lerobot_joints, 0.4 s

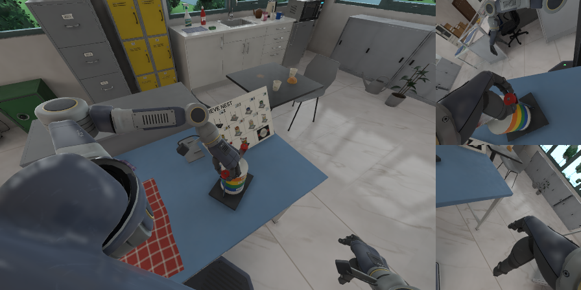R joints 60 -19 -28 126 13 -79 -35, 352 -267 902, 0 1 -100, 100 0 0, 96, tips 15 -12 123, 21 102 125, 4 107 125, -12 107 122, -28 105 102. L joints 67 88 -98 108 118 -61 -61, 372 168 1021, 0 0 -100, 3 100 0, 23, tips 15 -27 124, 24 -64 125, 7 -67 125, -10 -43 55, -22 -42 51. Torso joints 652. Base. Head 30 48. Camera 100 40 1511, 58 33 -74, 50 -87 0
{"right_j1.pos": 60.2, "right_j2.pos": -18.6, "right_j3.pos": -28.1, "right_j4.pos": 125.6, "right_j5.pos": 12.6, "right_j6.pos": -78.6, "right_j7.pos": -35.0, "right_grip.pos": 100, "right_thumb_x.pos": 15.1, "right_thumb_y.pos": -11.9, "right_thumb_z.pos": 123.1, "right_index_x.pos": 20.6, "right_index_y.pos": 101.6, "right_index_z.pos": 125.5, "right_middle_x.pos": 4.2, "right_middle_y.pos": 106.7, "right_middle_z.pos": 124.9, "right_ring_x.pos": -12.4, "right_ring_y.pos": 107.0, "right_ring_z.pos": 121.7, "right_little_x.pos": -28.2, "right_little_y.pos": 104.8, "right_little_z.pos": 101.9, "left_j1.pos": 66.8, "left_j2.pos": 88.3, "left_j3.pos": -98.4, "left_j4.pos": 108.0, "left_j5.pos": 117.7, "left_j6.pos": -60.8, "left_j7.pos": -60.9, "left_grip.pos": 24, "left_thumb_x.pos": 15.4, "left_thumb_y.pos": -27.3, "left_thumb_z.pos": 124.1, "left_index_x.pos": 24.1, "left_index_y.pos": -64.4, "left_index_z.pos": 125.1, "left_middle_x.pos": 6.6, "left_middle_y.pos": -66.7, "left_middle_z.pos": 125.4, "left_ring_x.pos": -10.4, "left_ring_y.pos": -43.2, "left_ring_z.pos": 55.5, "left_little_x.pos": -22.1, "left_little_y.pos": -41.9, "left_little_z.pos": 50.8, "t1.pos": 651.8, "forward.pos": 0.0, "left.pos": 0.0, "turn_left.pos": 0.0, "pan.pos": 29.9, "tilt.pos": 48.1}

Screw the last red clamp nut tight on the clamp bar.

{"right_j1.pos": 60.2, "right_j2.pos": -18.4, "right_j3.pos": -28.2, "right_j4.pos": 125.8, "right_j5.pos": 12.6, "right_j6.pos": -78.9, "right_j7.pos": -34.7, "right_grip.pos": 100, "right_thumb_x.pos": 15.0, "right_thumb_y.pos": -12.0, "right_thumb_z.pos": 123.4, "right_index_x.pos": 20.9, "right_index_y.pos": 105.7, "right_index_z.pos": 123.4, "right_middle_x.pos": 4.1, "right_middle_y.pos": 106.7, "right_middle_z.pos": 124.9, "right_ring_x.pos": -12.5, "right_ring_y.pos": 107.2, "right_ring_z.pos": 122.1, "right_little_x.pos": -28.2, "right_little_y.pos": 104.9, "right_little_z.pos": 101.2, "left_j1.pos": 62.4, "left_j2.pos": 87.4, "left_j3.pos": -96.8, "left_j4.pos": 102.7, "left_j5.pos": 121.3, "left_j6.pos": -69.5, "left_j7.pos": -72.8, "left_grip.pos": 8, "left_thumb_x.pos": 14.2, "left_thumb_y.pos": -42.2, "left_thumb_z.pos": 120.0, "left_index_x.pos": 23.0, "left_index_y.pos": -57.9, "left_index_z.pos": 123.2, "left_middle_x.pos": 6.1, "left_middle_y.pos": -58.0, "left_middle_z.pos": 122.2, "left_ring_x.pos": -10.2, "left_ring_y.pos": -43.1, "left_ring_z.pos": 55.5, "left_little_x.pos": -21.7, "left_little_y.pos": -41.8, "left_little_z.pos": 50.9, "t1.pos": 650.2, "forward.pos": 0.1, "left.pos": -0.2, "turn_left.pos": 0.0, "pan.pos": 29.9, "tilt.pos": 48.1}
